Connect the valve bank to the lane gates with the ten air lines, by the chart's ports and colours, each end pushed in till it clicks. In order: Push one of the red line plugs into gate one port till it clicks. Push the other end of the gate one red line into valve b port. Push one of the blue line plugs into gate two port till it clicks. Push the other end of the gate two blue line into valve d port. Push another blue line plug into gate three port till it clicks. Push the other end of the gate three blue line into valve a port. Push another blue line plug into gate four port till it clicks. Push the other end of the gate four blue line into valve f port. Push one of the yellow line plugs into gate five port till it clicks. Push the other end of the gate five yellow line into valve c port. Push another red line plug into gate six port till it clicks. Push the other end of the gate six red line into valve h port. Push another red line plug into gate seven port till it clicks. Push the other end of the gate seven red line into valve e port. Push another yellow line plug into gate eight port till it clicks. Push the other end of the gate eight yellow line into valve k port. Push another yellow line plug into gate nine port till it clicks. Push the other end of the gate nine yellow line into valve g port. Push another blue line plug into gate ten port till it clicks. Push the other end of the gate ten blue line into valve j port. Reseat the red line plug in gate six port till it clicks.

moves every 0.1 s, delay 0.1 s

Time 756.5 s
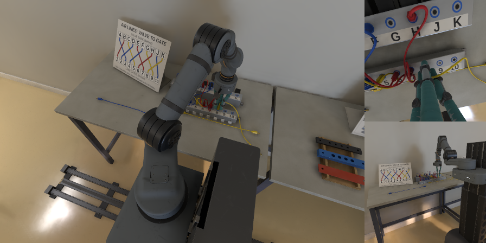C554 R550681406501600500598499519026e521571371

hold
hold
R499498500500500500503
R499488500
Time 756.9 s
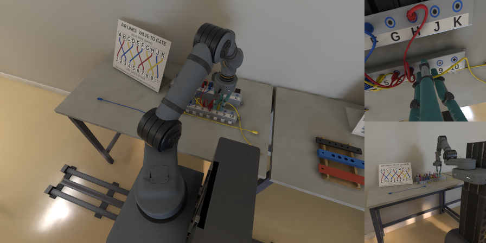C554 R550681406500600500598500519027e521571370

R499476500
R500465499
R500461499
R500461500
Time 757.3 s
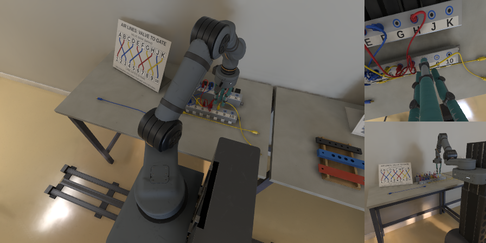C554 R550667406501600501598499519030e518563366

R500466501
R500480501
hold
hold
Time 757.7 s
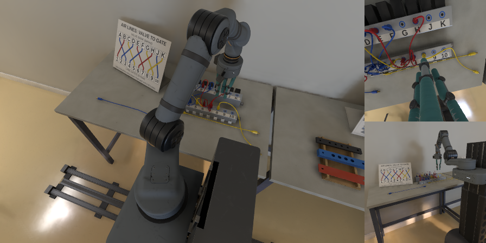C554 R550658406501600501598499519030e517559364

hold
R500500499
hold
B497500500
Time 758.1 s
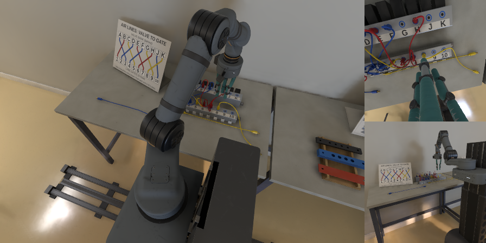C554 R550658406501600500598499519030e517559364

B488500500
B475500500
B462500500
B452500500
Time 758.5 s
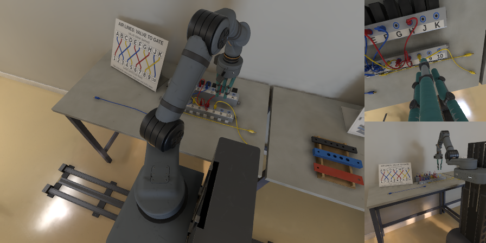C555 R550658406501600500598499519030e517559364

B444500500
B440500500
B439501500
B440501499
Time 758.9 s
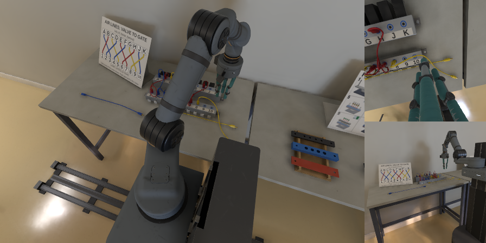C555 R550658406501600500598499519030e517559364

B446500499
B454500500
B463500500
B475500500
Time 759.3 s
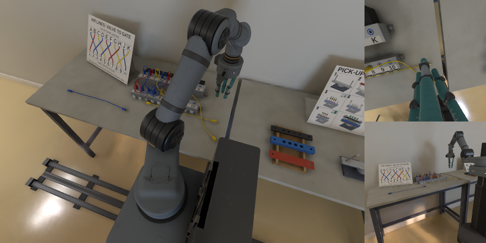C554 R550658406500600500598500519030e516559364

B489500500
hold
hold
hold
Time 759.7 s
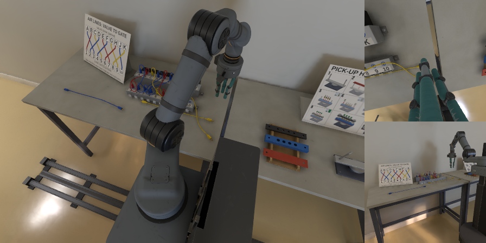C555 R550658406500600500598500519030e517559364

hold
hold
hold
hold
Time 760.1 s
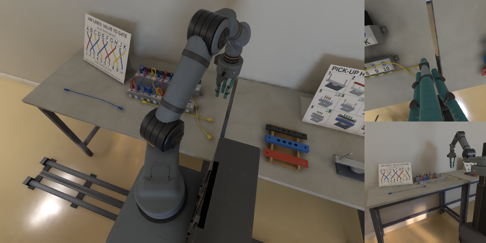C554 R550658406500600500598500519030e517559364

R499499498497493500500
R498498497493486501500
R497498496492483501500
R496498496492483500500
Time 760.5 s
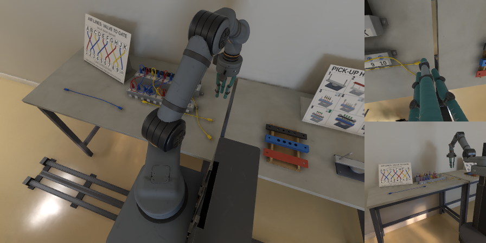C555 R549657405500600492594503535030e517561366

R494497495492483500500
R493496494492484501500
R494496493492484501500
R494496493492484501500
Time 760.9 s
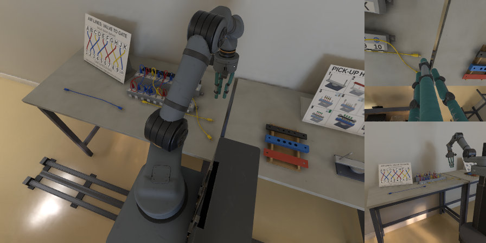C555 R546656402503598481582509557030e516562370

R492495492492484500500
R491495492492484500500
R490495491491483501500
R491495491491483501500
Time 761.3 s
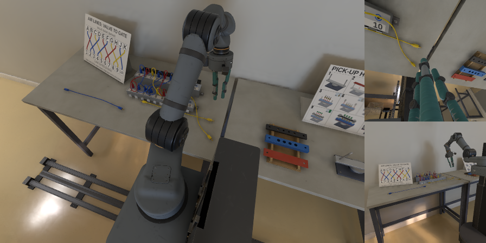C554 R543653399509595470565518574030e512562372

R490495491492484501500
R489495490492484501500
R489495489492484500500
R489495490492483500500
